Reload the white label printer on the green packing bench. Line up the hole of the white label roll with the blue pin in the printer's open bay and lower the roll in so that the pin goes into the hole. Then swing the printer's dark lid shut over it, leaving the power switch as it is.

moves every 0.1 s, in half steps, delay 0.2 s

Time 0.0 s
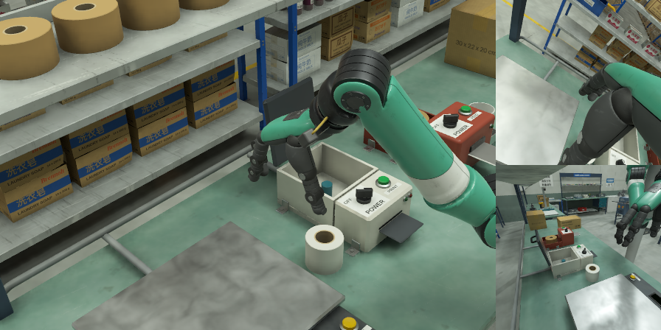C535 R512656459500600500430500572119t521486652i530630654m506630655

hold
R504510510497500503500
R511526526493498506500
R518544546490498509500
R524560564486498514500
R529570572482498517500
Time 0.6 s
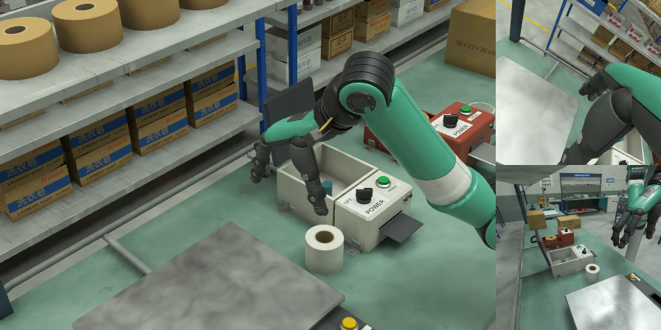C535 R514662464496600496430500571119t521486652i530630654m506630655

R532572576482496517500
R536570575482496517500
R538570576481498516500
R541570575481498516500
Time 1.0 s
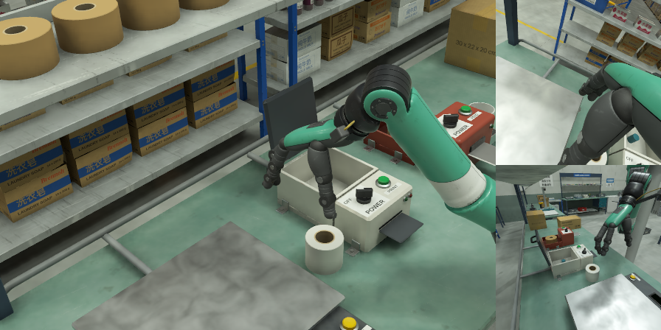C535 R520677480484597483428500569119t521486652i530630654m506630655

R543570574482496517500
R546568573482496518500
R548566573482498518500
R550564572482498517500
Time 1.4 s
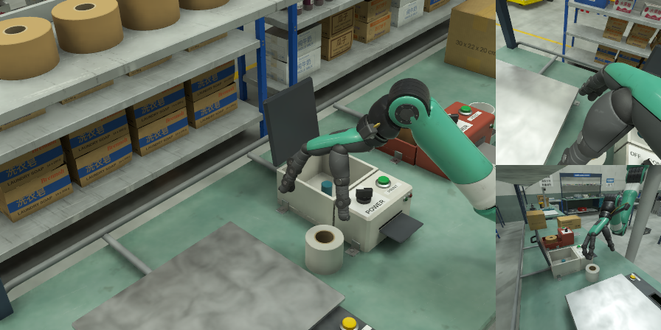C535 R528690494474592470426501567119t521486652i530630654m506630655

R552560569483498515500
R546550556486498514500
R537536541489498511500
R522520524494500504500
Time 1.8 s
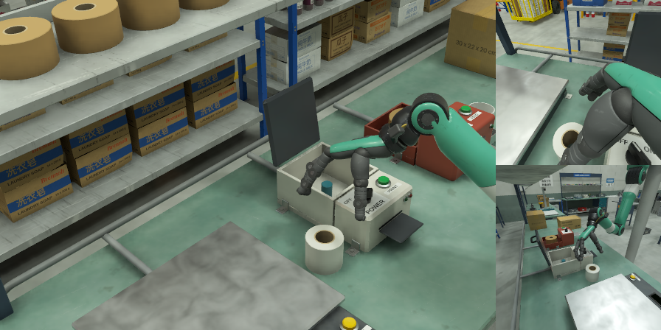C535 R539703509464583458424500565119t521486652i530630654m506630655

hold
R502500501500500500500
hold
R500500500
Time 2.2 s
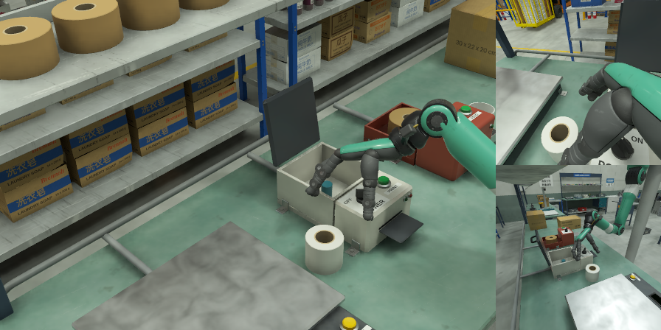C535 R543707513461580454424500565119t521486652i530630654m506630655

R493512495503500499500t500505501i500495501m500495500
R484530487503500497500
R475550477504500495500t500505501i500495500m500495500
R469566470504500495500t500505500i500495500m500495500
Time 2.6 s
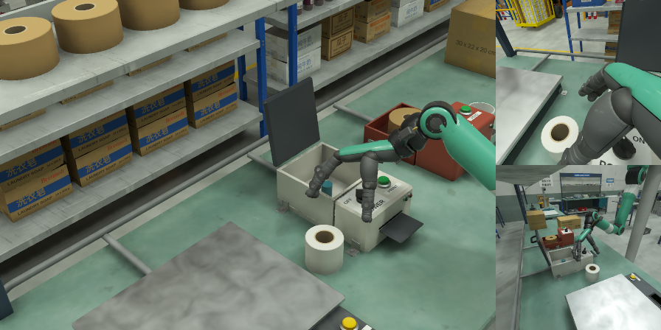C535 R542709512461581455424500565116t522489653i530626655m506627654

R472566469503502497500t500506500i500495500m500495500
R476558473503502499500t500505500i500495500m500495500
R484540481t500505500i500495500m500495500
R491522490t500506500i500495500m500495500
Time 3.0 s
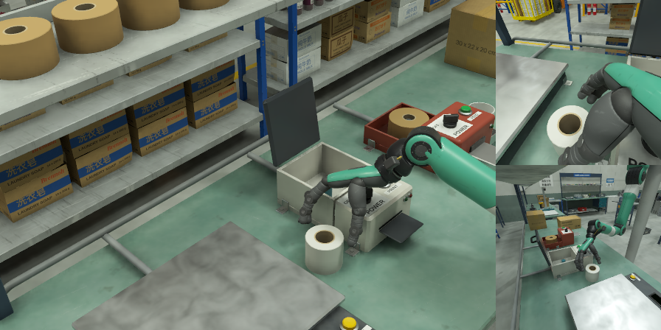C535 R535724505464583457424501565101t522497653i530618655m506620654

R498510495t500510500i500491500m500491500
R497506497t500512500i500489500m500488500
Rt500505500i500495500m500489500
Rt500498500m500495500
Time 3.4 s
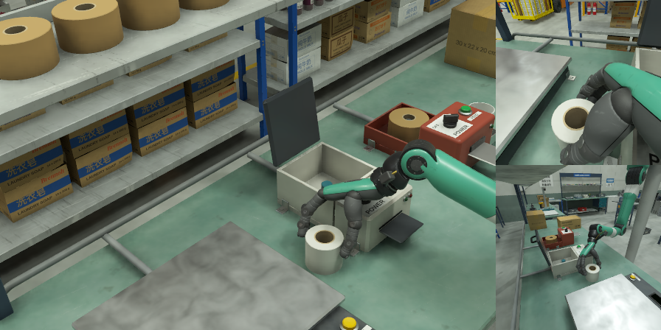C535 R534727504464583457424500565085t522505653i530610655m506612654

R500500500t500505500i500496500m500499500
Rt500517500i500490500m500497500
Rt501527498i500484499m500494499
R501486503t501527498i500483499m500493499
R502464505i500482499m500491499
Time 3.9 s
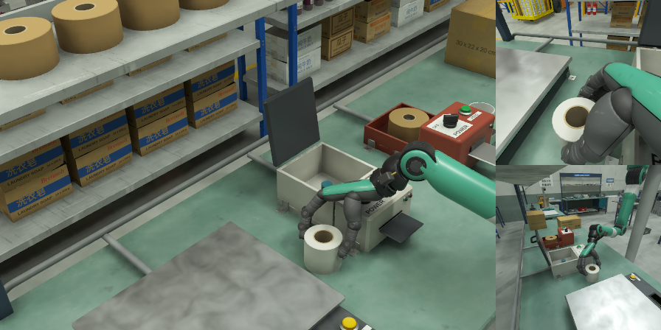C535 R534727504464583457424500565076t522509653i530606655m506606655

R501436509500502500500t502523498i499484499
R500416511t502521499i499485499m500492499
R502404516500504500500t502520499i499486499m500493499
R504398523497504501500t502519499i500487499
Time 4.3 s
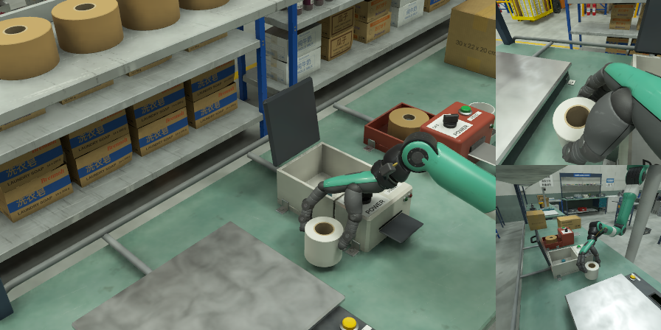C535 R534720505463583458425500566075t521510653i530606655m506606655

R506406537498506499500t502518499m500494499
R506414554498508499500
R509432568500512500500t502517499i500488500
R513450585500514500500i500489500
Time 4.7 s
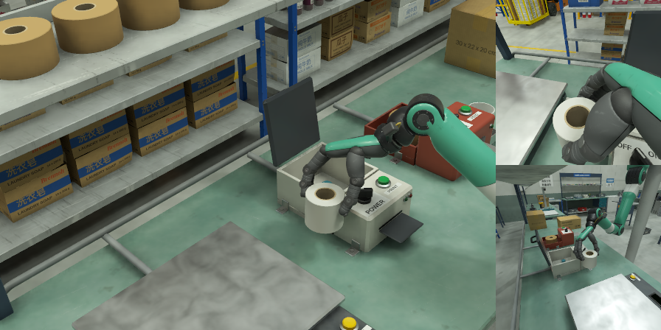C535 R535697511461582459428501569076t521509653i530606654m505606654

R513470594500514500500m501495500
R514486599500514500500
R515496597500516500500
R514500599502516501500
